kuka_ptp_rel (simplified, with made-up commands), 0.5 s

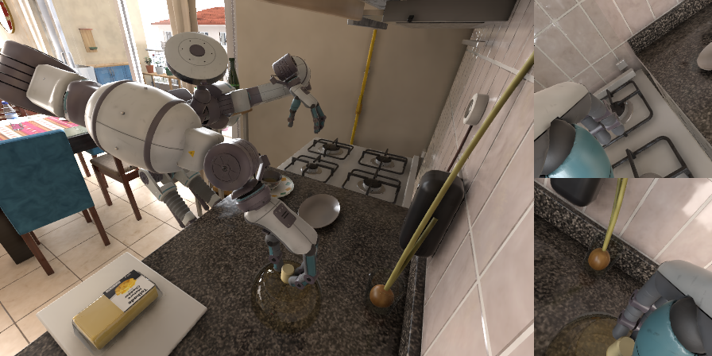R joints 0 129 25 91 106 -39 26, 847 -456 92, 0 0 -100, 100 0 0, 21, tips 21 35 153, 30 77 155, 6 76 155. L joints 141 60 -73 135 80 -96 72, 583 182 171, 0 1 -100, -100 0 0, 104, tips 21 4 153, 30 -120 155, 5 -120 155. Torso joints 279. Camera 978 -771 510, -44 74 -51, 85 53 2

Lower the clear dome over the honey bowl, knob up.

R: GRIP(3.3)
R: SET_thumb({thumb_x 0.5, thumb_y 7.0, thumb_z -2.6})
R: SET_index({index_x 0.0, index_y -5.0, index_z -2.1})
R: SET_middle({middle_x -0.1, middle_y -1.5, middle_z -1.0})
L: GRIP(104.5)
